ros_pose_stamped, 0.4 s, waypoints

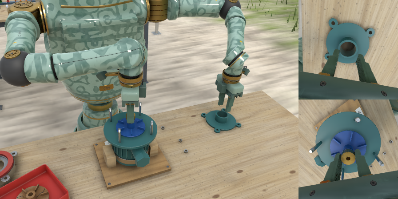R 458 -3 192, 0 0 -100, -94 35 0, 29. L 400 416 80, 1 0 -100, 100 -1 1, 39. Base. Camera 1072 -221 720, -74 34 -58, 39 92 4
right_pose: {position: {x: 0.4576, y: -0.0035, z: 0.1919}, orientation: {x: 0.569, y: -0.823, z: 0.001, w: 0.001}}
right_gripper: {position: 0.0289}
left_pose: {position: {x: 0.4000, y: 0.4163, z: 0.0796}, orientation: {x: 0.712, y: 0.703, z: 0.005, w: 0.004}}
left_gripper: {position: 0.0388}
base: {forward: 0.0000, left: 0.0000, turn_left: 0.000}

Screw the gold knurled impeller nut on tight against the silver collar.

right_pose: {position: {x: 0.4581, y: -0.0033, z: 0.1906}, orientation: {x: 0.568, y: -0.823, z: 0.001, w: 0.002}}
right_gripper: {position: 0.0419}
left_pose: {position: {x: 0.4002, y: 0.4163, z: 0.0793}, orientation: {x: 0.711, y: 0.703, z: 0.005, w: 0.003}}
base: {forward: 0.0001, left: 0.0000, turn_left: 0.000}
